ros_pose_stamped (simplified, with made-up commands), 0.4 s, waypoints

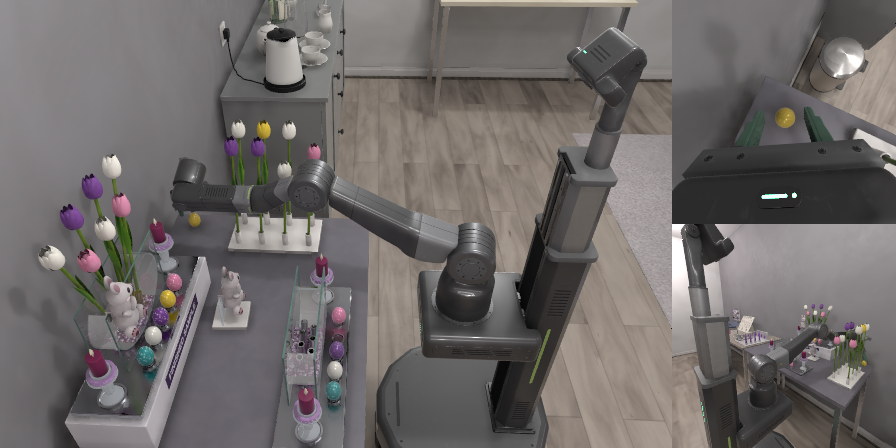R 860 -272 73, 25 -43 -87, -87 -50 0, 57. Base. Camera 329 1035 1123, 5 -77 -64, -100 -6 -1
pose: {position: {x: 0.8600, y: -0.2724, z: 0.0725}, orientation: {x: 0.836, y: -0.485, z: 0.223, w: 0.128}}
gripper: {position: 0.0566}
base: {forward: 0.0000, left: 0.0000, turn_left: 0.000}

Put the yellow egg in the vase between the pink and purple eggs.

pose: {position: {x: 0.8603, y: -0.2708, z: 0.0293}, orientation: {x: 0.835, y: -0.484, z: 0.225, w: 0.132}}
gripper: {position: 0.0476}
base: {forward: 0.0000, left: -0.0002, turn_left: 0.000}
